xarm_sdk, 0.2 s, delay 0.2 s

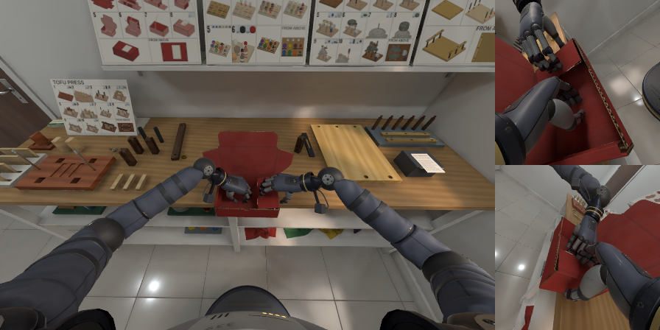R 468 -96 905, 8 30 -95, 23 92 31, 69, tips 15 4 125, 21 89 126, 4 87 125, -13 89 122, -27 87 109. L 484 35 856, 0 -2 -100, -6 100 -2, 18, tips 16 -33 122, 21 -65 124, 4 -67 124, -12 -69 121, -27 -72 110. Base. Head 0 48. Camera 125 -1 1472, 67 0 -74, 0 -100 0
right.set_servo_cartesian([468.2, -95.8, 905.5, 162.0, 0.4, 165.7])
right.set_gripper_position(609)
right.move_thumb(15.1, 4.3, 124.6)
right.move_index(21.0, 88.8, 125.6)
right.move_middle(4.1, 87.3, 125.2)
right.move_ring(-12.7, 89.0, 121.9)
right.move_little(-27.3, 86.6, 109.3)
left.set_servo_cartesian([484.0, 35.1, 855.7, -178.9, 0.1, -176.8])
left.set_gripper_position(163)
left.move_thumb(16.0, -32.8, 121.9)
left.move_index(21.0, -65.5, 123.8)
left.move_middle(4.1, -67.0, 124.1)
left.move_ring(-12.0, -69.4, 121.0)
left.move_little(-27.2, -71.5, 109.6)
base.move(0.0, 0.0, 0.0)
head.move(0.1, 48.1)

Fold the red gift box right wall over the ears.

right.set_servo_cartesian([479.9, -89.5, 898.9, 164.5, 0.4, 173.7])
right.set_gripper_position(529)
right.move_thumb(15.1, 10.8, 124.6)
right.move_index(20.9, 82.3, 125.6)
right.move_middle(4.1, 88.3, 125.2)
right.move_ring(-12.7, 81.2, 121.8)
right.move_little(-27.3, 79.2, 109.2)
left.set_servo_cartesian([483.1, 40.3, 841.4, -180.0, -0.3, -176.9])
left.set_gripper_position(248)
left.move_thumb(15.1, -25.3, 123.8)
left.move_index(21.1, -68.0, 125.0)
left.move_middle(4.1, -68.0, 124.7)
left.move_ring(-12.0, -70.2, 120.9)
left.move_little(-27.1, -71.4, 109.6)
head.move(0.3, 48.0)
